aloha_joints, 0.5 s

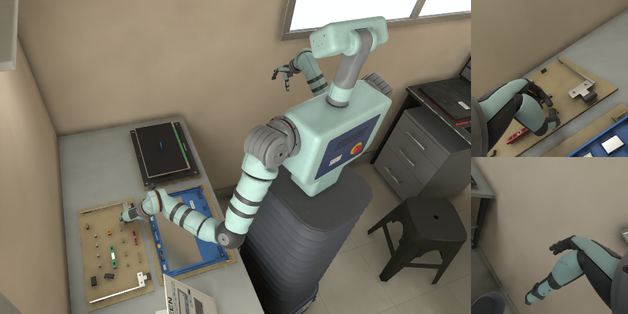R joints 20 18 4 115 56 -119 49, 467 -277 1061, 0 0 -100, 100 0 0, 81, tips 13 -10 103, 18 89 104, 3 90 105. L joints -15 25 19 91 18 -62 87, 303 566 842, 29 -7 -96, -25 -97 0, 0, tips 15 -29 91, 16 -46 92, 6 -37 56. Torso joints 401. Base. Camera -448 761 2005, 51 -45 -73, -59 -80 9
[-0.257, 0.433, 0.325, 1.595, 0.318, -1.077, 1.527, 0.00, 0.015, -0.029, 0.091, 0.016, -0.046, 0.092, 0.006, -0.037, 0.056, 0.343, 0.313, 0.072, 2.011, 0.983, -2.085, 0.862, 1.00, 0.013, -0.010, 0.103, 0.018, 0.089, 0.104, 0.003, 0.090, 0.105, 0.401, 0.000, 0.000, 0.000]

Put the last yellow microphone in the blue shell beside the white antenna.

[-0.414, 0.293, 0.325, 1.858, 0.252, -1.184, 1.597, 0.00, 0.015, -0.033, 0.089, 0.016, -0.043, 0.091, 0.006, -0.037, 0.056, 0.344, 0.313, 0.072, 2.011, 0.983, -2.086, 0.863, 1.00, 0.013, -0.010, 0.103, 0.018, 0.089, 0.104, 0.003, 0.090, 0.105, 0.400, 0.000, 0.000, 0.000]
